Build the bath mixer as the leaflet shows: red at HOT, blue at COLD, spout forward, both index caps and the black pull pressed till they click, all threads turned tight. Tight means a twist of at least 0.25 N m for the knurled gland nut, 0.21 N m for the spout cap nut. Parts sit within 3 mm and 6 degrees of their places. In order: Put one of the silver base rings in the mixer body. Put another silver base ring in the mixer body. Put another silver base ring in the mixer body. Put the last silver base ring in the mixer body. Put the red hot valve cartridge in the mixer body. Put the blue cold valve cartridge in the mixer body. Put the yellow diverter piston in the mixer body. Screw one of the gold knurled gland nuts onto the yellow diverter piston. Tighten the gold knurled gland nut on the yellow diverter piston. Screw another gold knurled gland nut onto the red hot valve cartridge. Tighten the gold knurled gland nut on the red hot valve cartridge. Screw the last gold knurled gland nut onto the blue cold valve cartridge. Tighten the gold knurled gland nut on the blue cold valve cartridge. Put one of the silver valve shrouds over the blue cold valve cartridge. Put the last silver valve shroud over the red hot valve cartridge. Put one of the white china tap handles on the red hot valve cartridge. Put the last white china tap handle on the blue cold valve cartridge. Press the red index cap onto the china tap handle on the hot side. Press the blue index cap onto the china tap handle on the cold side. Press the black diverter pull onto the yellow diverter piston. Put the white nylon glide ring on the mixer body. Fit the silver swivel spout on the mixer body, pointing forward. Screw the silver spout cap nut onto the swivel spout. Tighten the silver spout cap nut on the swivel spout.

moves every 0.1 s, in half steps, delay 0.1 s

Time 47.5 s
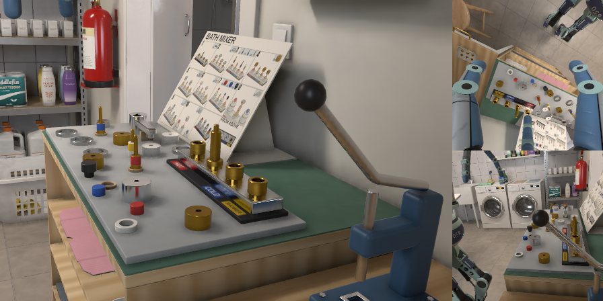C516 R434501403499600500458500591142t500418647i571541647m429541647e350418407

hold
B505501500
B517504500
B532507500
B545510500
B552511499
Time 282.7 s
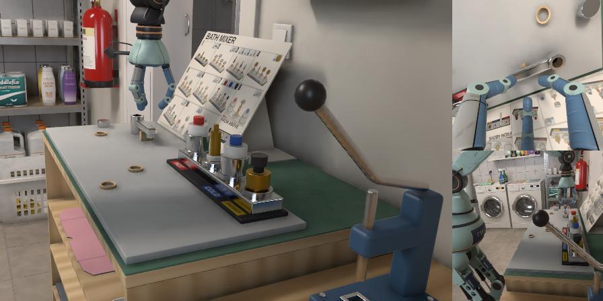C516 R456555531500600499546501589043t500470646i525514646m475515646e403451476

R458518562502512500500
R472514541502508500500
R487508521
hold
hold
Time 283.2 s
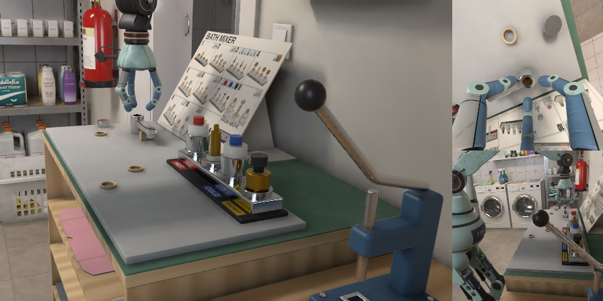C516 R448559544500600500553500585043t500470646i525514646m475515646e400456484

hold
R500514500
R500528500t500504500i496498500m504498500
R500532500
R500526500t500504500m504498500
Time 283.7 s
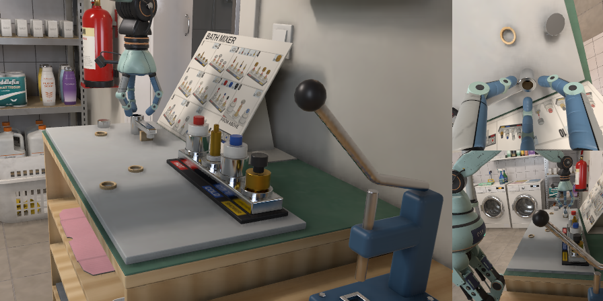C516 R448562544500600500553500585039t500472646i524514646m476514646e400458484

R500514498t500504500i496498500m504497500
Rt500504500i496498500m504497500
R500500500t500504500i496498500m504497500
Rt500504500i501500500m499500500
Rt500506498i491495496m509495496
Rt500518491i476486486m524486485
Rt500528483i464479473m536479472
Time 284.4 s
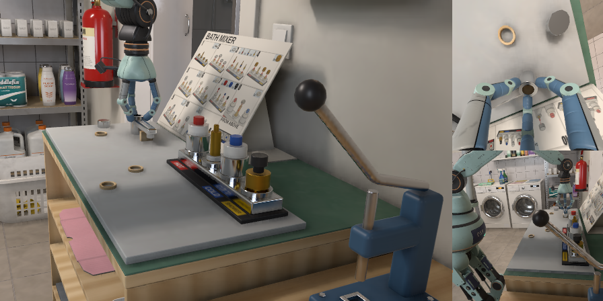C516 R448565543500600500553500585029t500478646i520512646m481511646e401459485

Rt500530481i462478469m538478469
Rm537480470
hold
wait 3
R500496500
hold
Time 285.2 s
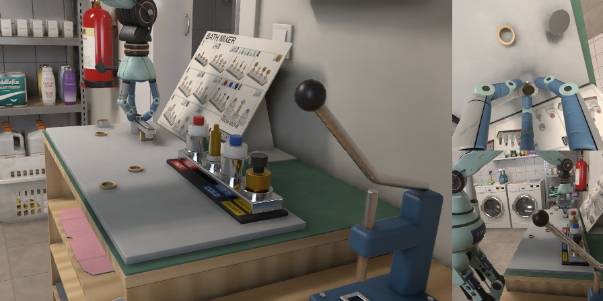C516 R448565544500600500553500585026t500480645i519511646m482509645e401459485

hold
Rt500528483m538482470
hold
R500482502
R500454502
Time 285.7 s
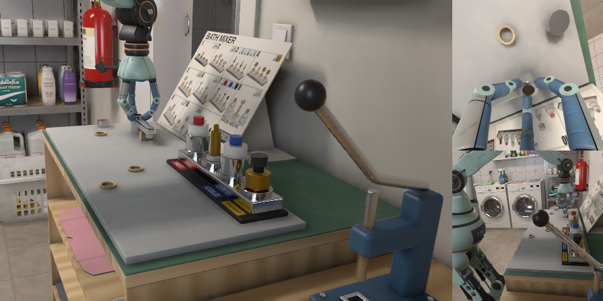C516 R448565543500600500553500585026t500480645i519511646m482510646e401459485

R506436490500506500500
R517436473500514500500
R532446451498526500500
R545460432498538500500
R555470420498546500500i461480469m538482470
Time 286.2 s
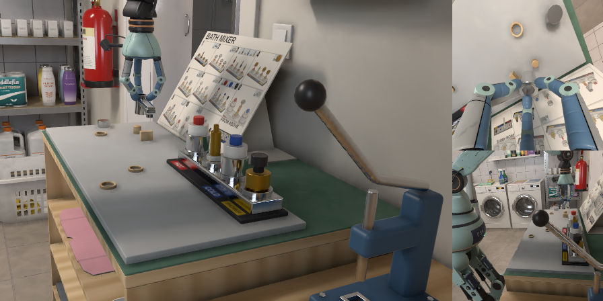C516 R453550536500600500565500576026t500480645i520511646m482510646e400451479

R557472416496546500500
R557472414496548500500
R555472418496546500500
R555472416496546500500
R557472416496546500500
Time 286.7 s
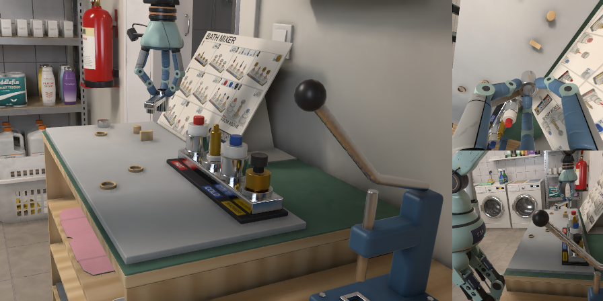C516 R468543513499600498592501540026t500481645i519511646m482510646e404446467

R555472418496546500500
R557472416496546500500
R557474414498548500500
R555480416498546500500m539483470
R557484416496548500500
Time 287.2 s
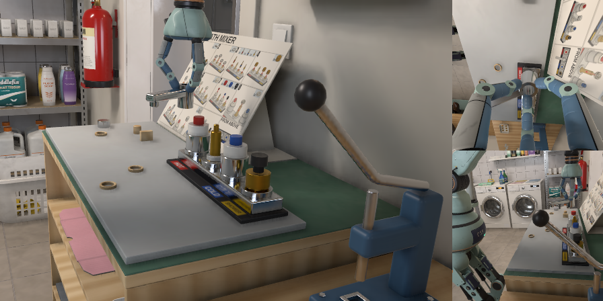C516 R483536489498600497600502497026t500481645i519511646m482510646e410445457

R557490414496548502500
R553494420498544502500
R545498432498536500500
R532502453498526500500
R517510471498516500500
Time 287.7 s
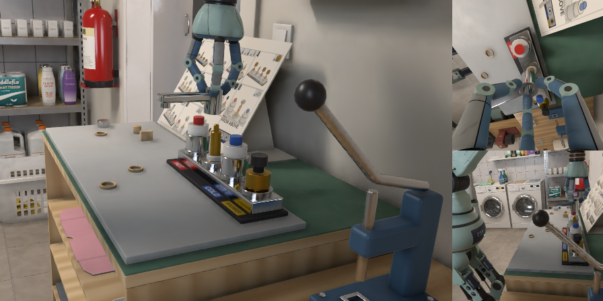C516 R497534469496600497591503458026t500481645i519511646m482510646e418450448

R510512488498508500500
hold
R500500500
hold
hold
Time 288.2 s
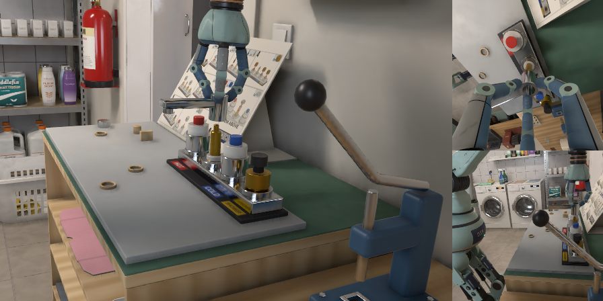C516 R499536466495600497588503453026t500481645i519511646m482510646e420452446

R498502500500498498500
R496506500500496496500
R494512500500496494500t500527484
R496518500
R498520500500498498500
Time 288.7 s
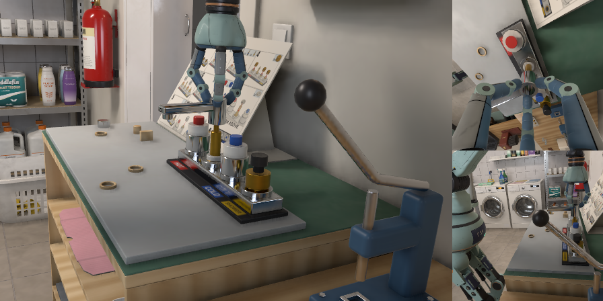C516 R498538466499600497589499455026t500481645i519511646m482510646e419450446

R500520500
R500520500
R498520500t500526484i461480469m540484469
R498512498
hold
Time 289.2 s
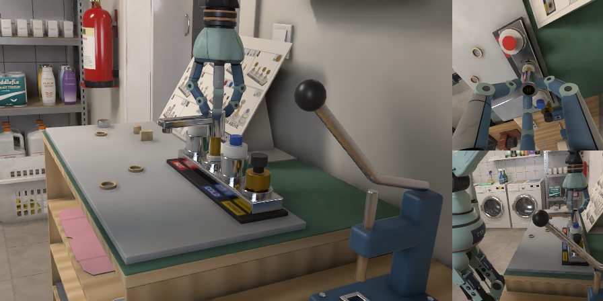C516 R498544466499600497590499456026t500481645i519511646m482511646e419451447

R500498500
hold
hold
hold
R500500500
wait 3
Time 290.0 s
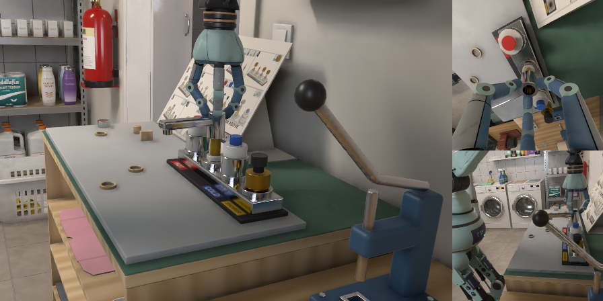C516 R498544466500600497590499456026t500481645i520511646m482511646e420451447

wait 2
R500518498
R500536498
R500540500t500525485i460481469
R500530502
R498520500
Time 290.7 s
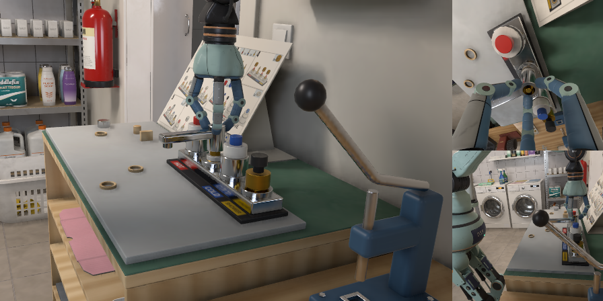C516 R498551466499600497590499456026t500481645i519511646m482511646e421454447

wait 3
Rt500513494i477489488m523490488
R500500500t500501500i499500500m501500500
Rt500498500i501501500m499501500
R500502500t500497500i502501500m498502500
Rm499501499
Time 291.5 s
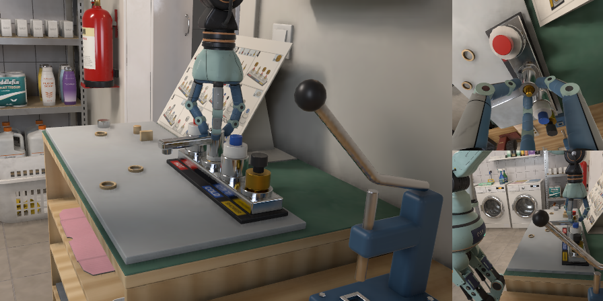C516 R498553466500600497590499456030t500479646i521512646m480512647e422454447

hold
hold
hold
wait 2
R500472500
R498448502500498500500t500499500i502501500m499501500
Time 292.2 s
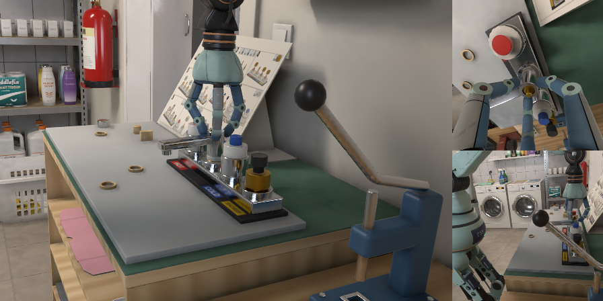C516 R498553466499600496590499456033t500477645i522513646m479513646e422455447

R489448512500492500500t500498500m498501500
R479466525500486500500t500497500m497501500
R471480533500480500500t500496501m497501501
R468492539500478500500
R462498546500474500500i501500500
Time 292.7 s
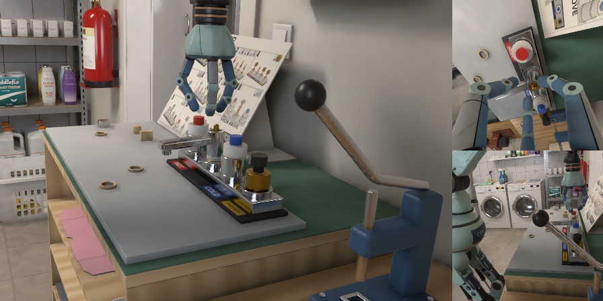C516 R493543472500600497594499467039t500473646i524514646m476514646e417448448

R458500552500470500500t500499500
R462502546500474502500t500499500m499500500
R468502539502478502500
R458510550502472500500
R445516564500462500500
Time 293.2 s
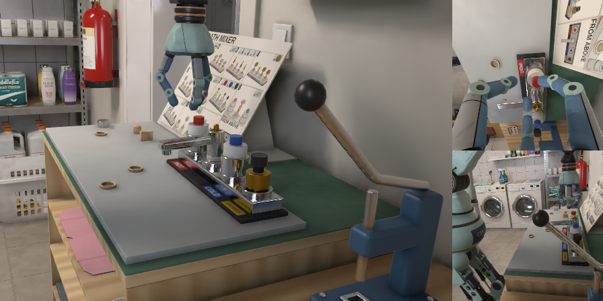C516 R483543484501600497600499491041t500472646i525514646m475514647e411444453

R437520577500456500500
R435524577502454502500
R435526577502454502500
R435526579502454500500
R431526581500454500500
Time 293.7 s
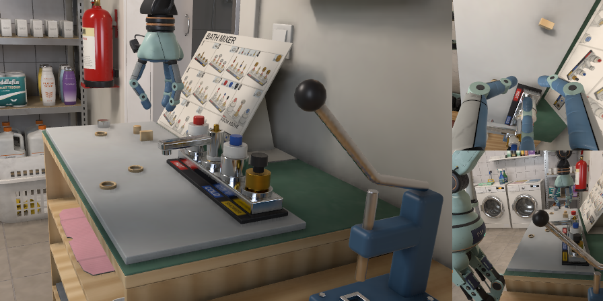C516 R466549505502600498595499532041t500472646i525514646m475514647e405443461

R431524581500454502500
R435524577502454502500
R437524577502454502500
R433526579502454502500
R433526579500454502500
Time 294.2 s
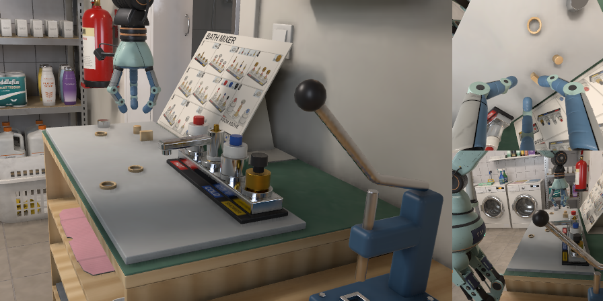C516 R448556526501600499572500570041t500472646i525514646m475514647e399445472

R433526579500454502500
R435526579502454500500
R435526577502454500500
R437524575502456502500
R448518560500466502500
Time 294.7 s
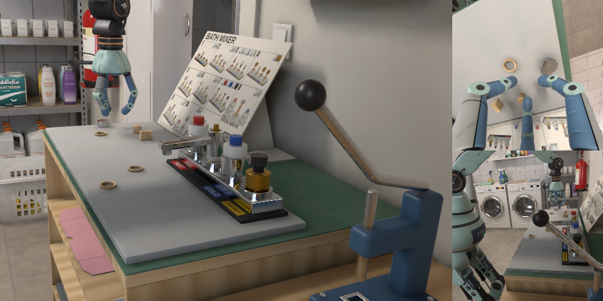C516 R430563548501600500535500594041t500472646i525514646m475514647e393452485

R464514542500476502500
R483506521502486500500
R494502506
hold
R500500500
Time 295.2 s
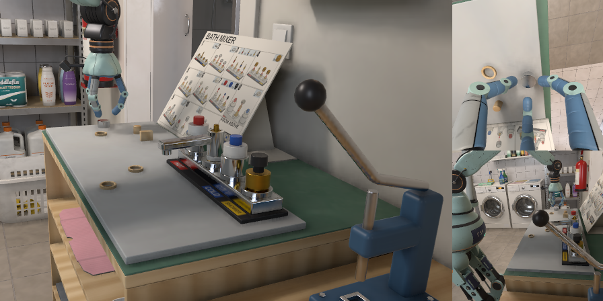C516 R424566556500600500520500598041t500472646i525514646m475514647e390456491

R502502500
R500514502
R500528502t500504500i496498500m504498500
R500532502
R500530500t500504500m504498500
R500516500t500504500i496498500m505498500
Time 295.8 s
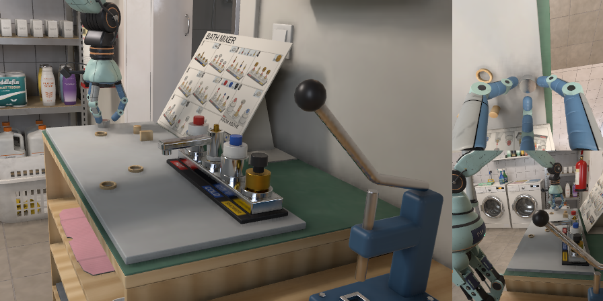C516 R424571556500600500520500598036t500474646i522513646m477513647e390459493

Rt500504500i496498500m504498500
Rt500504500i496498500m504497500
Rt500502500i497498499m503498499
Rt500508497i489494495m511493495
Rt500513493i482490490m518490489
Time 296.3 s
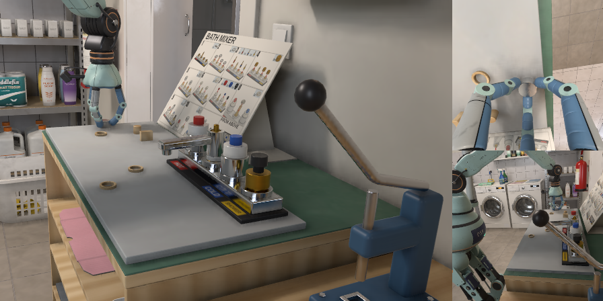C516 R424573556500600500520500598029t500478647i519511647m481511647e391460493

Rt500516492i480489489m520489488
Rt500515493
hold
hold
R508480490500494500500
R519460475500488500500
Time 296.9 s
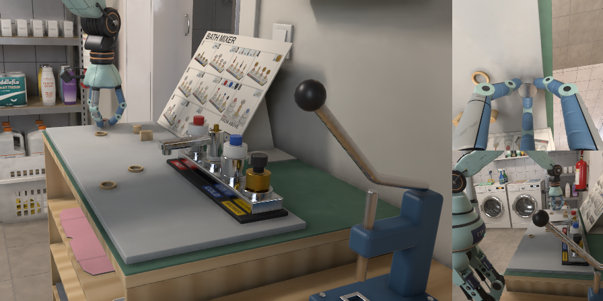C516 R424572556500600500520500598025t500479646i518510646m483510646e391460493

R538456454500476500500
R555462438500464500500
R563464427498458500500
R563466425498456500500
R565468423500456500500
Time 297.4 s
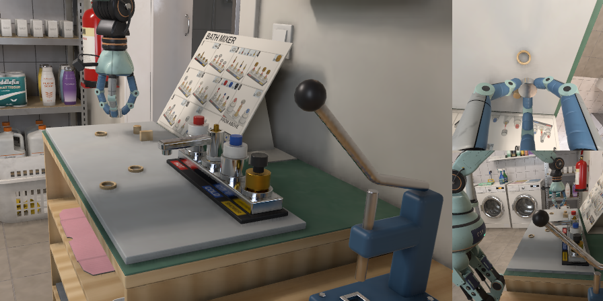C516 R437561540500600500490500599025t500479646i518510646m483510646e394451483

R565472425500456500500
R565474423498456498500
R565472423498454498500
R565474423498454500500
R565474423498456500500
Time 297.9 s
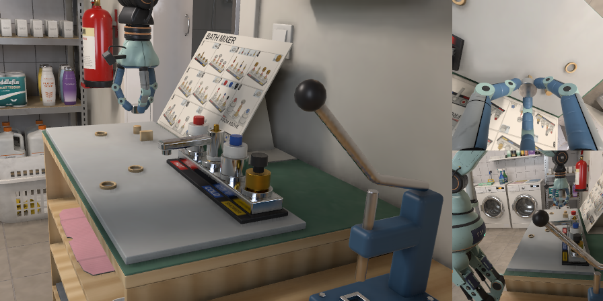C516 R454554520500600501450499587025t500479646i518510646m483510646e400445471

R565474421498456498500
R565472421500456498500
R565472423500456500500
R567474423498454500500
R565476425498456498500
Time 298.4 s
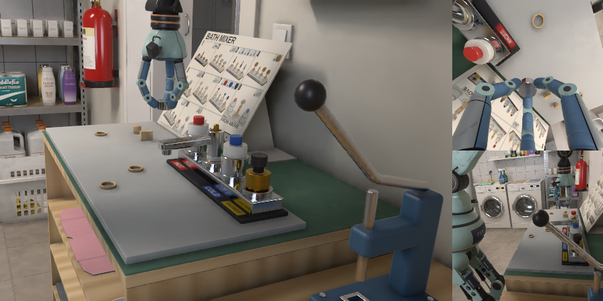C516 R472547498499600501419499559025t500479646i518510646m483510646e406442460

R565478421498454498500
R563484423498454500500
R565490423500454500500
R567494421500456498500
R563498425498458498500
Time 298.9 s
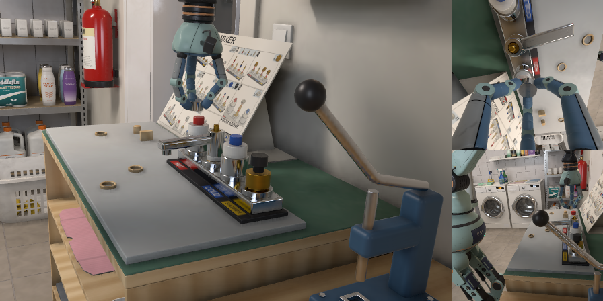C516 R489542477499600501402499519025t500479646i518510646m483510646e413445451

R548504444498468498500
R531510465500478500500
R513508483
R504500496500498498500
Ri481489489m518490490
